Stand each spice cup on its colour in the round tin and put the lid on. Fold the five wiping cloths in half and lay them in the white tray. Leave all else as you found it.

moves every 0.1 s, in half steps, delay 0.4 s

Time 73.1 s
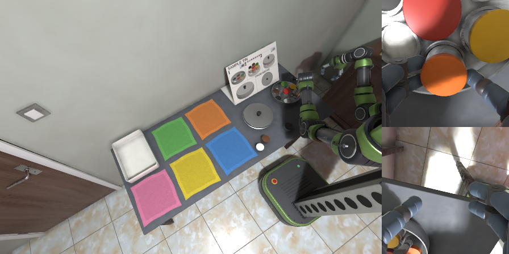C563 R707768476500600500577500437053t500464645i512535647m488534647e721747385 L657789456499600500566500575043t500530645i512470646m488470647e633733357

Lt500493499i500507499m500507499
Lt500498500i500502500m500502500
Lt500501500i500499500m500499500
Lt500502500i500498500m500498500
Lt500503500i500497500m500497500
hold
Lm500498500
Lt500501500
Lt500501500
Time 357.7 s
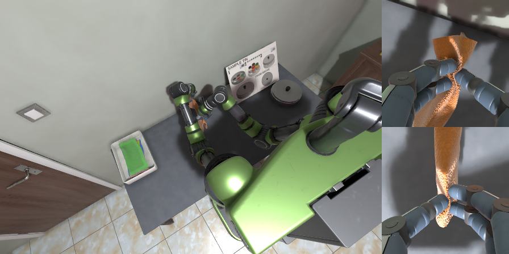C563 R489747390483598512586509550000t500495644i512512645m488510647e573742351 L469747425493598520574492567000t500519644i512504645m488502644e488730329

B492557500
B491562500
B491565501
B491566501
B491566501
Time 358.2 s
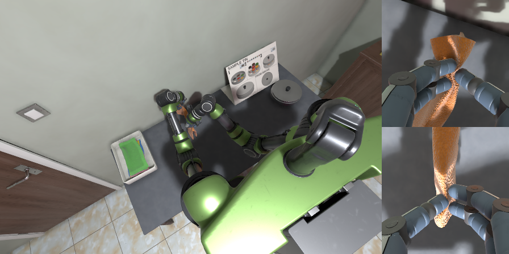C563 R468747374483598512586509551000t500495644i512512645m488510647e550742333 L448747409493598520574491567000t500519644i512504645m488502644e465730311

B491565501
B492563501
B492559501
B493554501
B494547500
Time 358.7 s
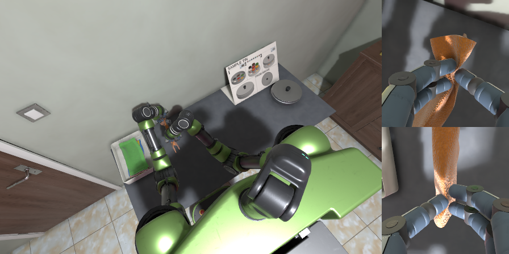C563 R443747354483598512586509551000t500495644i512512645m488510647e527742315 L422747389494598520574491567000t500519644i512504645m488502644e442730293

B495540500
B495531500
B497522500
B498513500
hold
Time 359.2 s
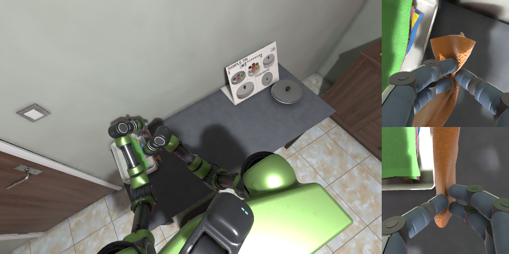C563 R417747334483598512586509551000t500495644i512512645m488510647e502742296 L396747369494598520574491567000t500519644i512504645m488502644e418730273

hold
B500500500
hold
R499498496 L499498496
hold
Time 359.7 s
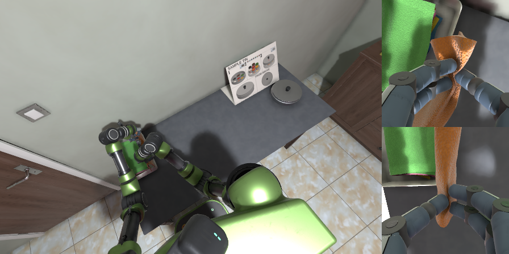C563 R409747327483598512586509551000t500495644i512512645m488510647e494742289 L388747362494598520574491567000t500519644i512504645m488502644e409730267

hold
hold
hold
hold
hold
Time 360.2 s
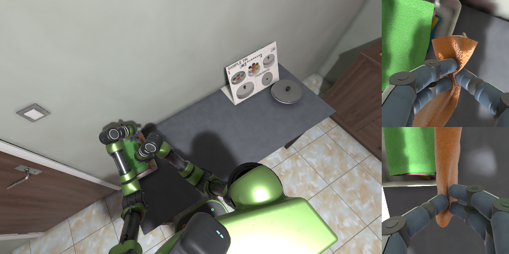C563 R409747327483598512585509551000t500495644i512512645m488510647e494742290 L388747363494598520574491567000t500519644i512504645m488502644e409730267

hold
hold
hold
hold
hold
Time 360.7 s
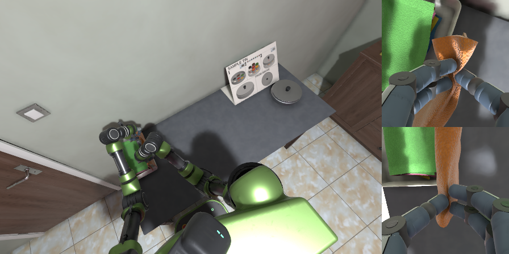C563 R409747328483598512585509551000t500495644i512512645m488510647e494742289 L389747363493598520574491567000t500519644i512504645m488502644e409730267

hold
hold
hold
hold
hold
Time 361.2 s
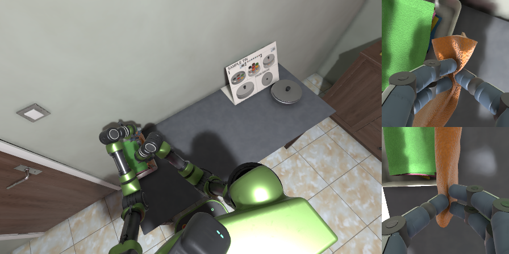C563 R409747328483598512585509551000t500495644i512512645m488510647e494742290 L389747363493598520574491567000t500519644i512504645m488502644e409730267

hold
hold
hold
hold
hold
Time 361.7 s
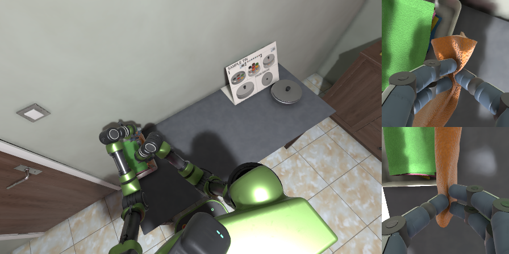C563 R409747328483598512585509551000t500495644i512512645m488510647e494742290 L389747363494598520574491567000t500519644i512504645m488502644e409730267

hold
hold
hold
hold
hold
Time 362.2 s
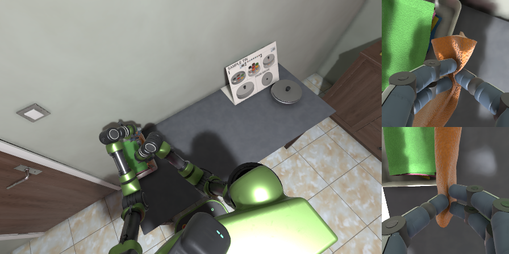C563 R409747328483598512585509551000t500495644i512512645m488510647e494742290 L389747363494598520574491567000t500519644i512504645m488502644e409730267

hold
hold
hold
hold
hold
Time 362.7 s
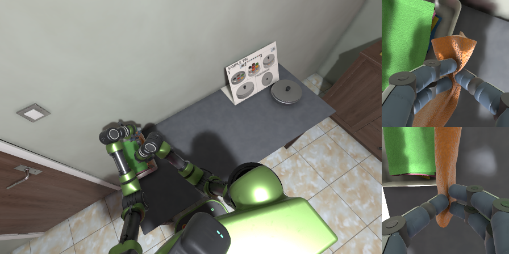C563 R409747328483598512585509551000t500495644i512512645m488510647e494742290 L389747363494598520574491567000t500519644i512504645m488502644e409730267

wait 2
R497500504 L495500503500504500500
R491500509 L490500511500508502500
R483502516498502500500 L483502518497512504500
R478502521 L478504521497516504500
R478504523496502499500 L476504524497518504500
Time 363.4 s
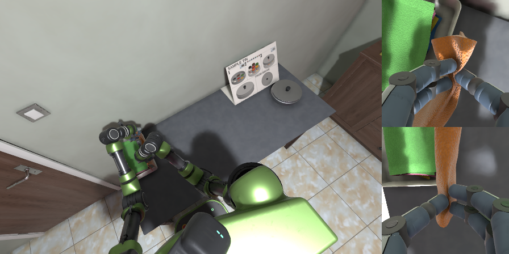C563 R409747328483598512585509551000t500495644i512512645m488510647e494742290 L388747363494598520574491567000t500519644i512504645m488502644e409730267

R476504524 L476504524497518504500
R476504522498502502500 L476502524497518504500
R476502522498502502500 L476502524499518504500
R478506521 L478506523499518504500
R480508521498502502500 L480510521499518504500
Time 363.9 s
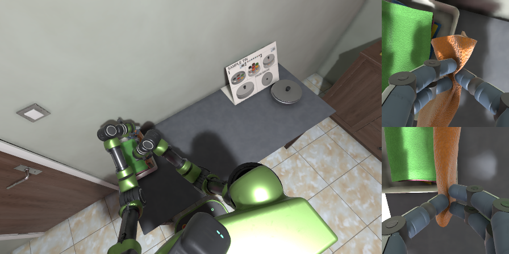C563 R406748331484598510586509550000t500495644i512512645m488510647e491740292 L385748366493598519580494560000t500519644i512504645m488502644e406725271

R483522516 L484522514499512504500
R489534508 L487534508
R490542500498500500500i500490496 L490542500498502502500
R490542496496500497500 L490540496498500500500
R487538492 L487536492498498498500
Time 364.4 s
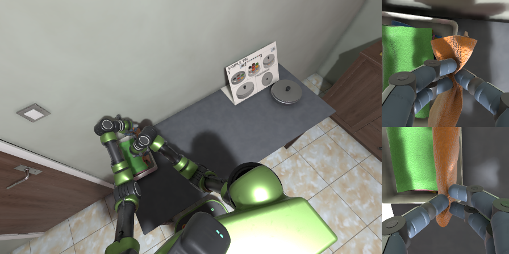C563 R400750337483598508587511549000t500495644i512512645m488510647e487737296 L379750372493598518588497548000t500519644i512503645m488502644e402717277

R482534487496500497500 L482534487498496498500
R475528482 L477530482500494498500
R469524479498502500500 L471524479500492498500
R467522478 L469520479500492498500
R465522478 L467520478500492498500
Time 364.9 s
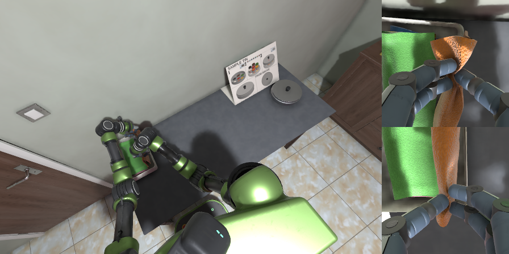C563 R397758337484599506587511549000t500495644i512512645m488510647e487737295 L377758373493598517589498546000t500519644i512503645m488503644e401717277

R465522476 L467524478500492500500
R465524476 L467524478500492500500
R467524476502502500500 L465524478500494500500
R465526476502502498500 L467524478502494498500
R467526476503502496500 L467526478502494498500
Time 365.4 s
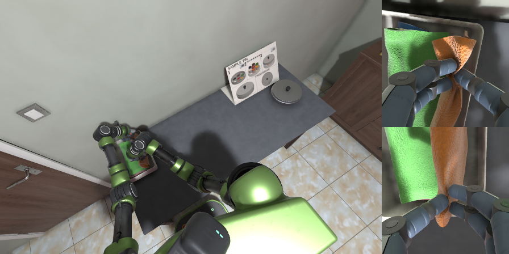C563 R391764334485599505587511548000t500495644i512512645m488510647e484736294 L370764369494598517586496551000t500519644i512504645m488502644e399719274

R467528476503500496500 L467528478502492498500
R467528478503500494500 L469528479500494500500
R469528479503500494500 L471528479500494500500
R471526479 L475526482500494500500
R477526482 L476524484500494500500
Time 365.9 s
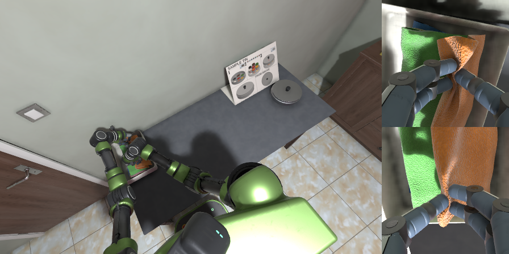C563 R383770329487599506588509547000t500495644i512512645m488510647e480735293 L362770364494598517583495555000t500519644i512504645m488502644e396720271

R479522482502502500500 L478522484500494500500
R480522485 L480522487
R484520487 L484520489
R489518490 L487518492500498500500
R495510493
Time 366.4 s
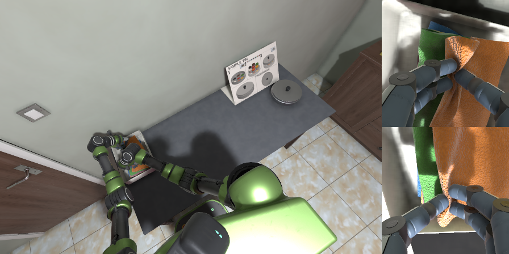C563 R375777324490599508588505547000t500495644i512512645m488510647e474731291 L355777360494598517580495559000t500519644i512504645m488502644e393721268

R499504496
L502498498
hold
hold
hold
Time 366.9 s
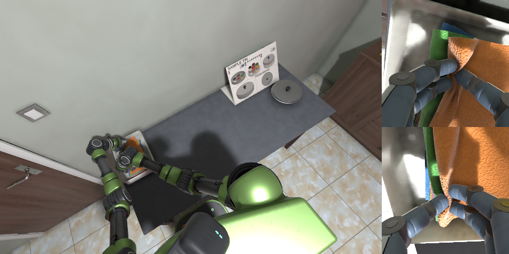C563 R372781323490599509589505546000t500495644i512512645m488510647e473730291 L352781358494598516579495561000t500519644i512504645m488502644e392720268

R502498498t500514492i500492496m500485493 L500498498t500487496i500507496m500506497
R501498496500500502500t500502497i500499499m500496497 L498498498t500494499i500493500m500493501
Rt500487501i500507501m500507500 L497498495t500503501i500480501m500479502
R499498496t500482501i500509501m500511500 L495496495t500507502i500475502m500478502
R497496495498500502500t500481502i500509502m500512501 L495496493t500509502i500477501m500478501
R496494497t500491501i500505501m500507500 L495496493t500505501i500487501m500489501
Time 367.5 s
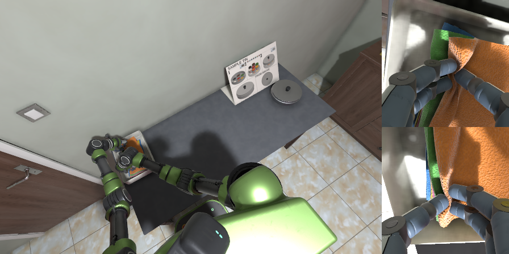C563 R371781322490599509589505546000t500495644i512512645m488511647e472730291 L352781358494598516579495561000t500519644i512503645m488501644e392721268

R496494497499500504500 L495496493i500495500
R497494495499500504500t500501500 L493494493
R497494493 L493492493500502500500m500501500
R495492493 L491490492m500501500
R495490493497500504500 L491488491
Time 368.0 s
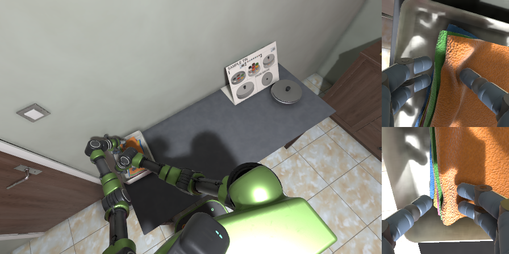C563 R370781322489599508588507546029t500476646i512522647m488522647e472730291 L350781357494598517579495561033t500525646i512476646m488475647e391720267

R495488493 L489486490502502500500
R497484493497498506500 L491484491
R497480493 L493480493500504500500
R501472494497498506500 L497472493500506500500
R503466496497500506500 L501464496500508500500
